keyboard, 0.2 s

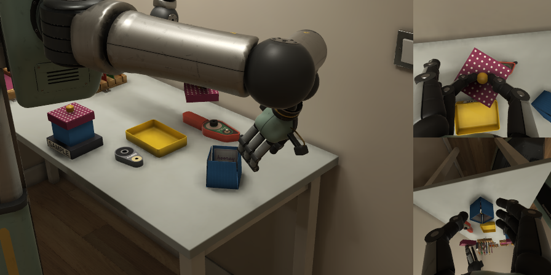R 113 652 1109, -25 90 36, -81 0 -59, 53, tips 0 -36 145, 23 34 147, 0 34 147, -23 34 147. L -32 653 1529, 38 89 25, 55 0 -84, 16, tips 0 18 145, 23 -82 144, 0 -15 146, -23 -86 141. Base. Camera 807, -1 48 88, 100 2 0

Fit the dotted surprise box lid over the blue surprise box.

L> d23 r4 s43 e3 x15 ring 0 1 2
